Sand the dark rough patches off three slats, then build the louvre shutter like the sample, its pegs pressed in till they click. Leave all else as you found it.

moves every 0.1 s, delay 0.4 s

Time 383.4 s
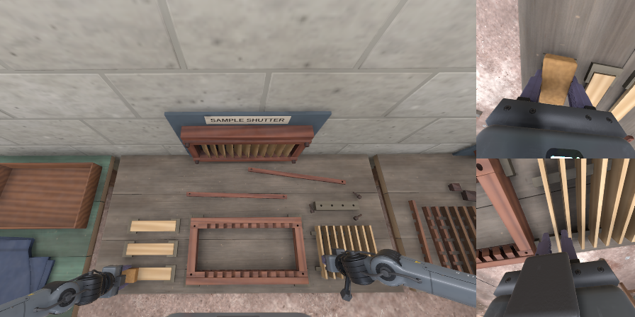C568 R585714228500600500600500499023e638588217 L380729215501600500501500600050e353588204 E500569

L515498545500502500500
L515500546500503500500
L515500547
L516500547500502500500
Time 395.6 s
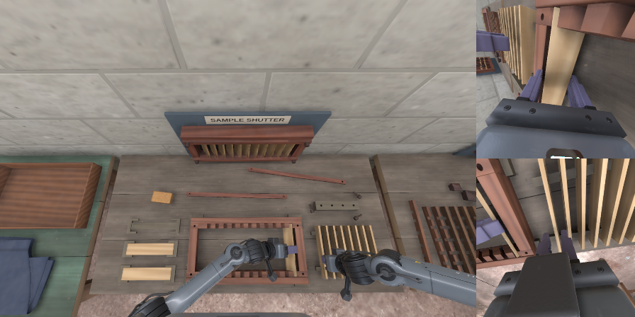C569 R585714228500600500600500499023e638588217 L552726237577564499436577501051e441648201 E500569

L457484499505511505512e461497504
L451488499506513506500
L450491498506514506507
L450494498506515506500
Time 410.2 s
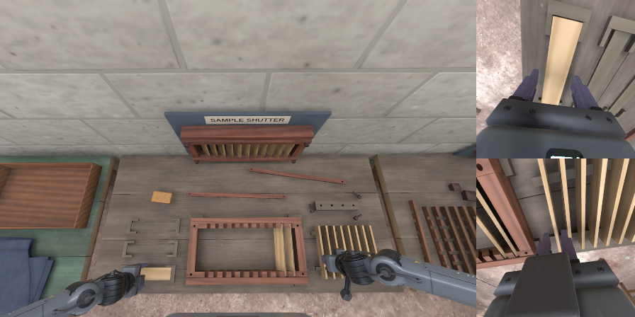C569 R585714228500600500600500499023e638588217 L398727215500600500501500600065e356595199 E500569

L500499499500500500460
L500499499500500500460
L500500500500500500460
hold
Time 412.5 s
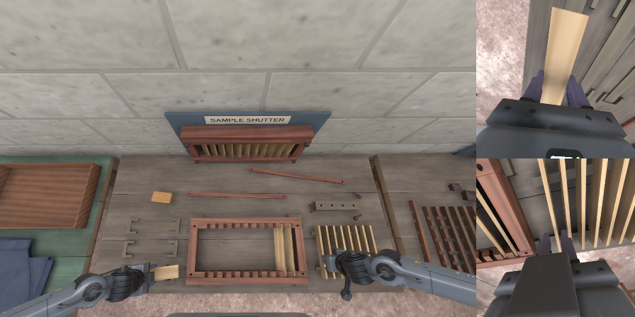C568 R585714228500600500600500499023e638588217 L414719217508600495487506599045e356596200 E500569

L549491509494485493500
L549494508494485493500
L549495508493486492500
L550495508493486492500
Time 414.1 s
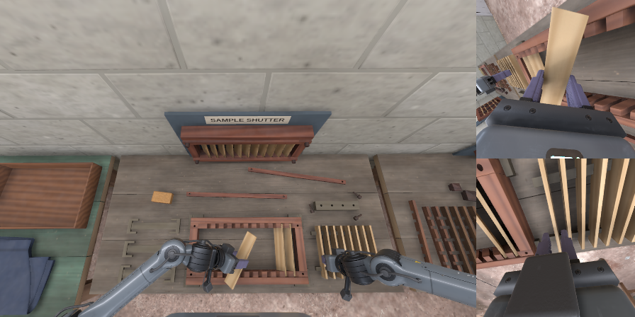C568 R585714228500600500600500499023e638588217 L499705230559580487433557547045e397640197 E500569

L545514509494486493500
L539517508495488494500
L524518506497492496500
L509518502
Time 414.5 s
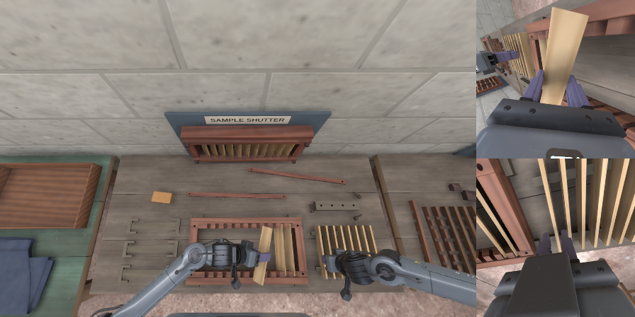C569 R585714228500600500600500499023e638588217 L524707235570571495432570523045e414645193 E500569

L500512498
L499505495500500500500
L500504495498500500500
L499507499496500500500
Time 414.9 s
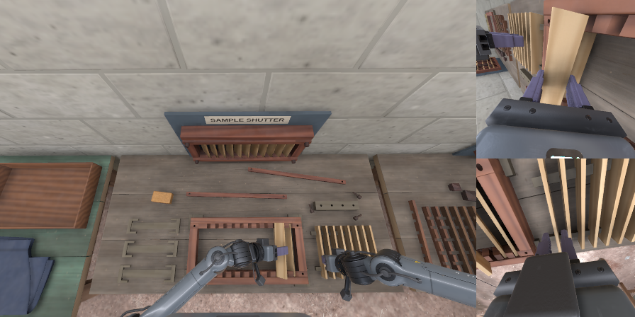C569 R585714228501600500600499499023e638588217 L541714238577564502436577505045e428647192 E500569

L496509500496500500500
L492510501498500500500
L490512501
L489513501
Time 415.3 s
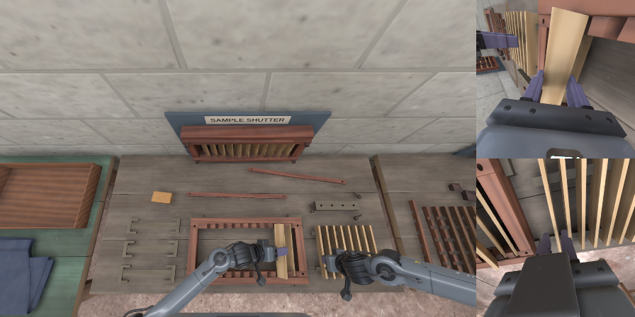C569 R585714228500600500600500499023e638588217 L541718237577564502436577504045e430647192 E500569

L490511501
L492509500
L496505500
hold
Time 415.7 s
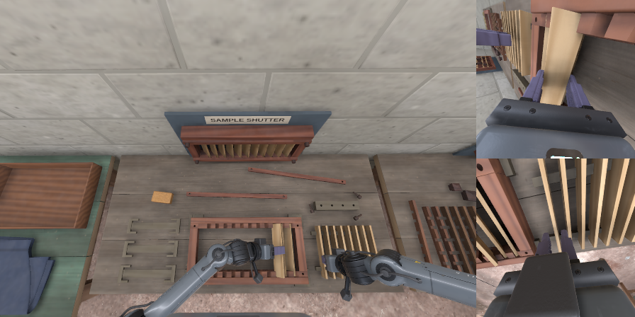C569 R585714228500600500600500499023e638588217 L538722237577564499436577501045e429648194 E500569

L500500500
hold
L500500500500500500510
L500500500500500500506
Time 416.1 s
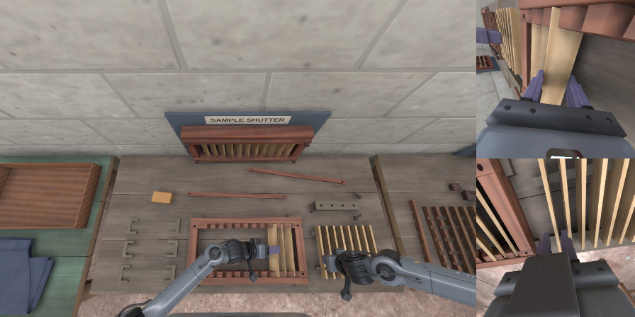C568 R585714228500600500600500499023e638588217 L535726237577564500436577501045e428648195 E500569

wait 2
R500501501 L498501500
R500506507 L493499500
R500512514 L487496500
R499517515 L482485501
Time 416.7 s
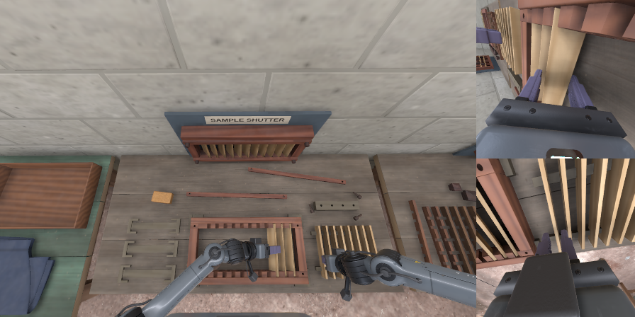C569 R585714228500600500600500499023e638588217 L535726237577564500436577501055e428648195 E500569

R499519513 L481474503501502501490
R500518507 L477472508503507504500e475497508
R500514503500500500477 L474475516505512506493e475499521
R500508501 L472480520507515506500
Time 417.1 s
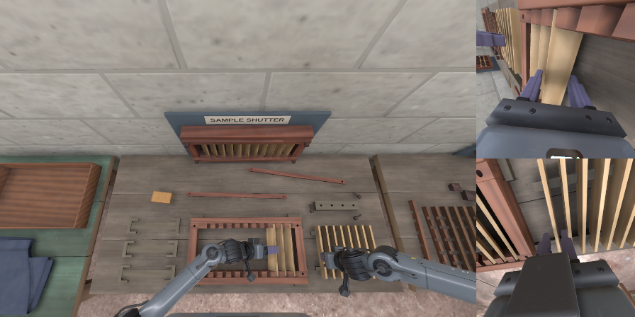C569 R585717231500600500600500499023e637591218 L532726237577564499436577501051e426647194 E500569

L472484520507516507500
L472488520507516507500
L471491522507516507500
L471494522507515507500
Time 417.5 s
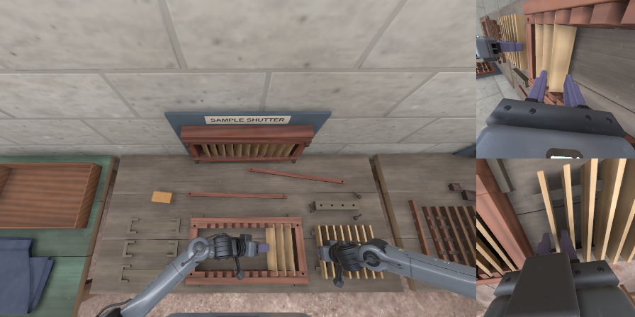C569 R585725235500600500600500499023e635597221 L521714241573568495432573511034e415646197 E500569

L471496521506515507500
L472499520506516507500
L471501521507516507500
L471502521507516507500
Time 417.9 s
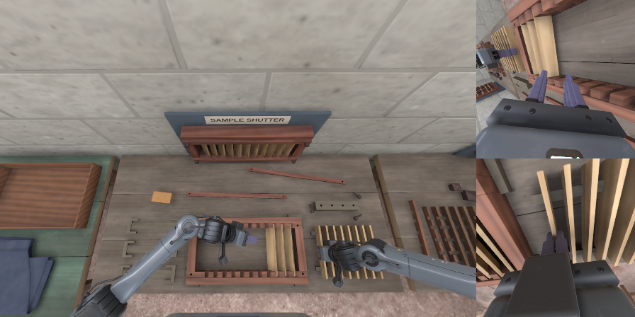C569 R585726235500600500600500499007e634597221 L509708250563576487431563536034e408645211 E500569

L472502521507515508500e487486536
L472502522507515508500e482480541
L470502522507515507500e483478539
L471502521507515507500e485477535
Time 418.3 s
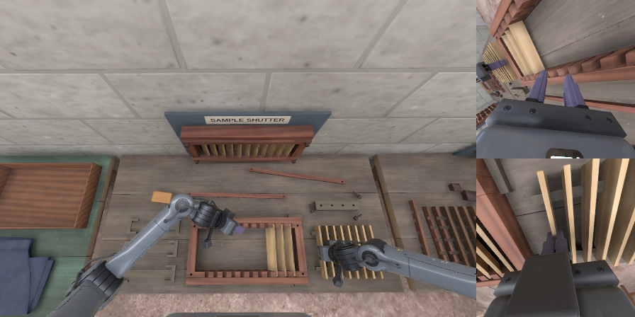C568 R585726235500600500600500499007e634597221 L496708260551584482436551558034e405643224 E500569

L471502521507516507500e488477532
L471503522507516507500e493482524
L471505523507515507500
L471507522507515507500
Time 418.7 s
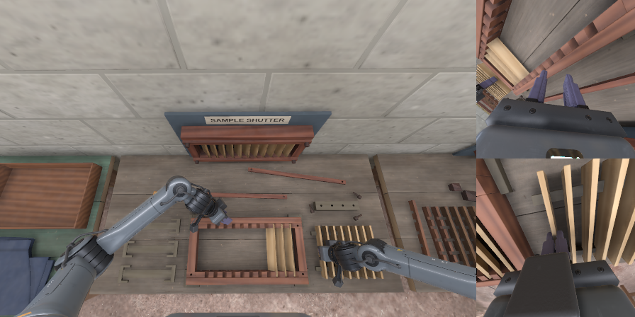C568 R585726235500600500600500499007e634597221 L483709270537591482447536577034e398635241 E500569

L471510522507515508500
L471513522507515508500
L472516523507515507500
L472517522507515507500
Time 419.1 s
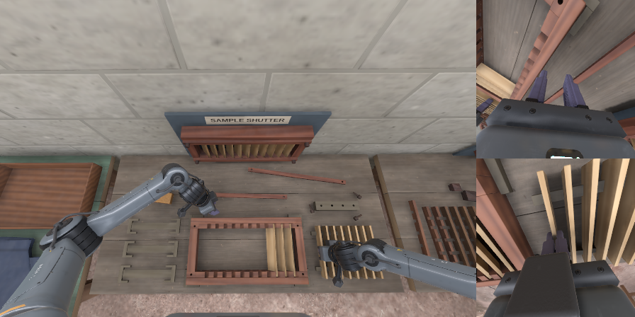C568 R585726235500600500600500499007e634597221 L470710280523596485464522591034e394627252 E500569

L474517521507514507500
L480514516505511505500
L486510511503507503500
L493505505502503502500
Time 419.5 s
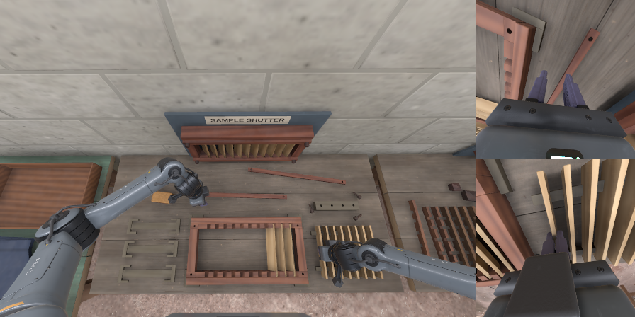C568 R585726235500600500600500499007e634597221 L457716290509599492485509598034e394624256 E500569

hold
hold
hold
R500487500
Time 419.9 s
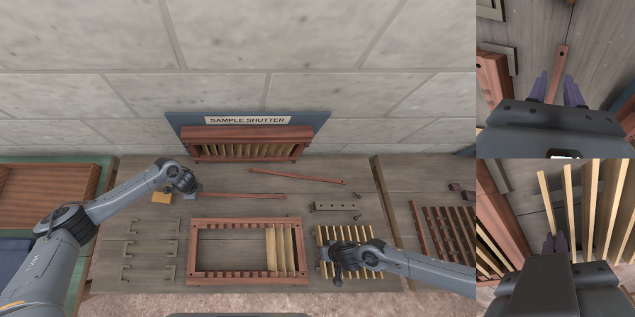C568 R585726235500600500600500499007e634597221 L448722298501600499502501600034e393622257 E500569

R497474500500500501500
R486468500500500503500
R472467500501500505500
R459471501501500507500e500496506
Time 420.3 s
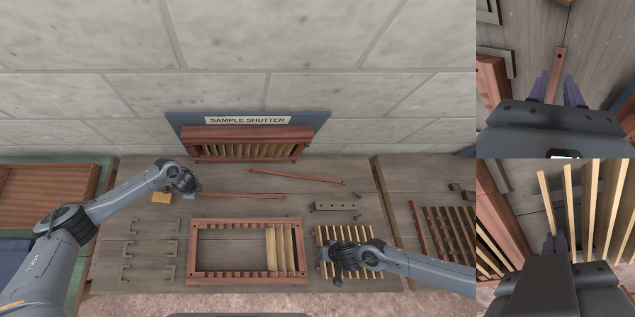C569 R585726235500600500600500499007e634597221 L448723298500600500503500600034e393622257 E500569

R452476501500499508500
R448480502500499509500 L500500501
R447484501500500509500
R446489501501500510500
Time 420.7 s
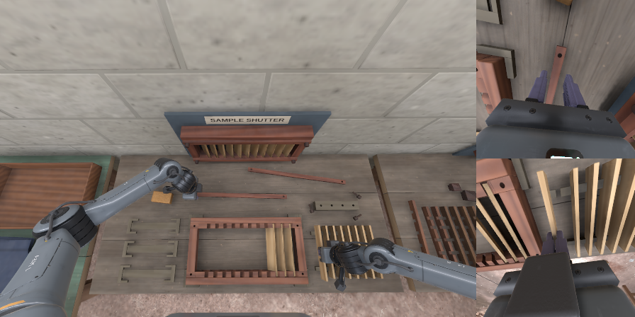C569 R578712235496600501600504499007e637591219 L448723298500600500502500600034e393622257 E500569

R444492501501500510500
R444495501501500510500
R443496501501500510500e479529515
R444497501500500510500
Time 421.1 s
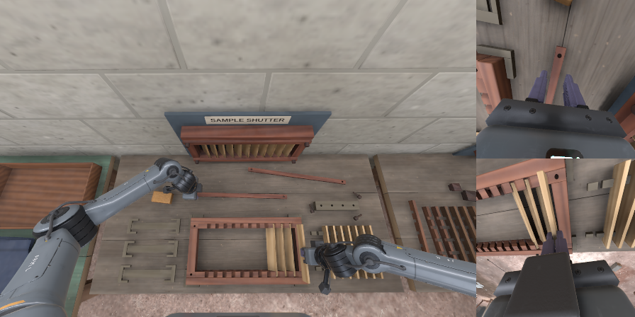C568 R556703236483599501599517500007e635595224 L448723298500600500502500600034e393622257 E500569

R445497502500499510500
R445497502501499510500
R445498501501500510500e472527509
R445501501501500510500e469526509
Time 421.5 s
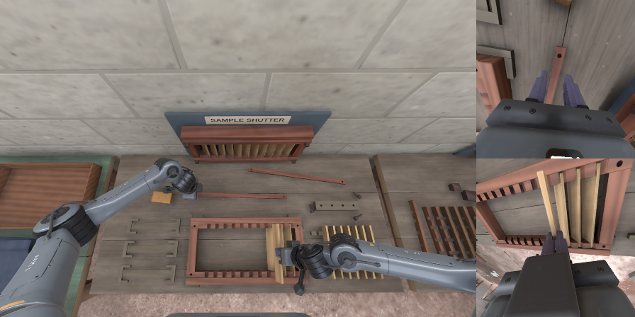C568 R531701236468595503595532500007e627608230 L448723298500600500502500600034e393622257 E500569

R445505501501500510500e467526506
R446510501501500510500
R448515501501500509500
R452519501500500508500
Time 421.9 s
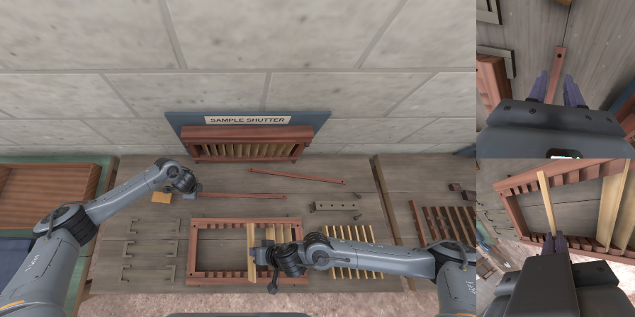C569 R509700237456590503590544501007e615621235 L448722298500600500502500600034e393622257 E500569

R458521501500500508500e467518500
R474522501501500505500
R490520500501500502500
R499513496
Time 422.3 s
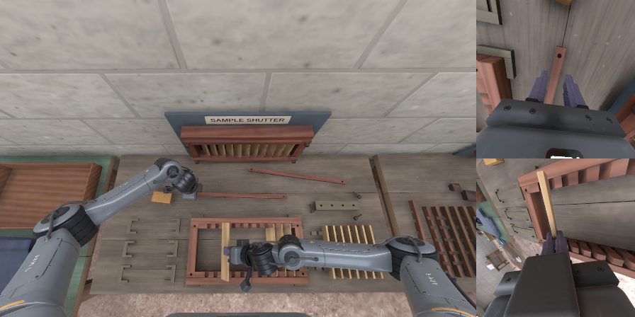C569 R482704238442581504582558502007e600632236 L448723298500600500502500600034e394622257 E500569

R501506495
R501504497498500500500
R500506499496500500500
R495510501496500500500
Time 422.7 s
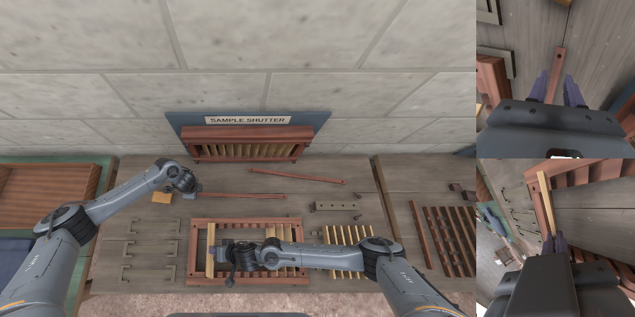C568 R469713239436577505577564503007e589638236 L448722298500600500502500600034e394622257 E500569

R491513502
R488515501499499500500
R488515501
R489514501e484504502
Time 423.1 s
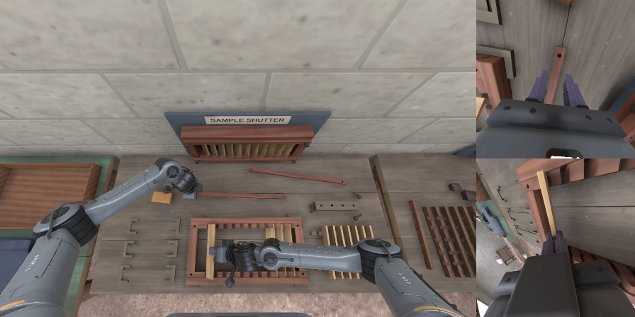C568 R469716237436577503577564501007e588639235 L448722298500600500502500600034e393622257 E500569

R490512500e486503502
R494507500
hold
R501500500
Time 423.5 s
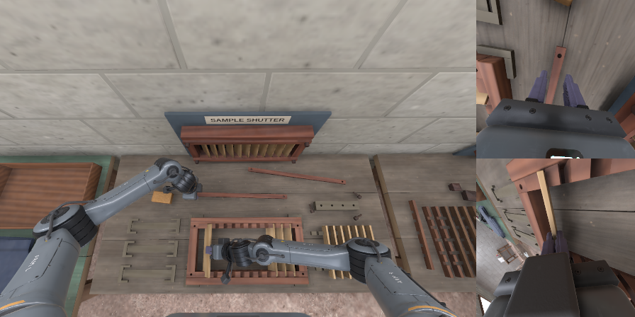C569 R464722238435576500576565499007e581641235 L448722298500600500502500600034e393622257 E500569

hold
R500500501500500500510
R500500500500500500509
hold
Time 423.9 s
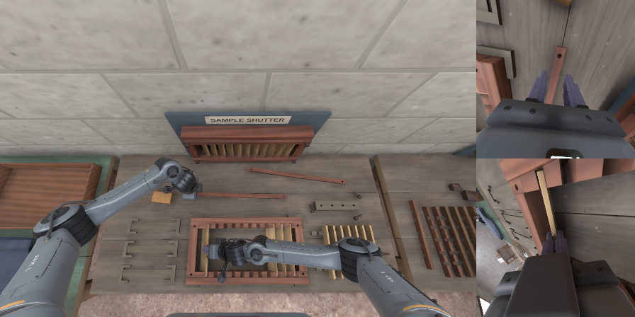C568 R461726238436577500577564499007e577642236 L448723298500600500502500600034e394622257 E500569

hold
hold
hold
R502499500
R509492500
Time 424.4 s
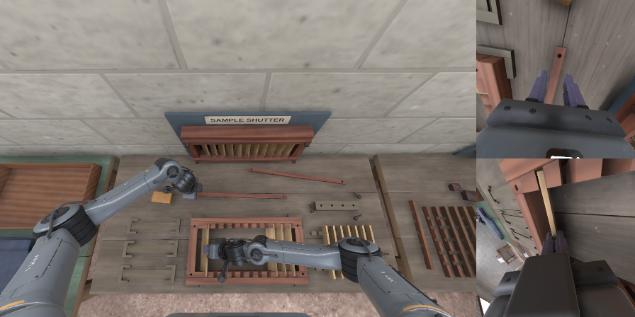C568 R461726238436576500576564499009e577642235 L448723298500600500502500600034e393622257 E500569

R519485500500500499500
R534486499500500496500
R546490498500500494503e537485501
R552495497500500492500e538483501
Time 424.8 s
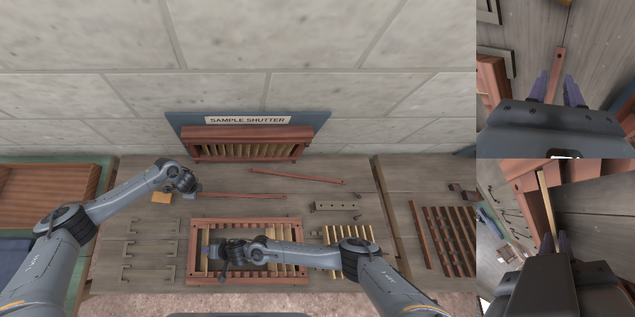C568 R462725238436576500576564499016e578642235 L448723298500600500502500600034e393622257 E500569

R554498497500500491500e537482498
R554498496500500491500e536480496
R555498496500500491500e534478495
R555498497500500492500e533477494
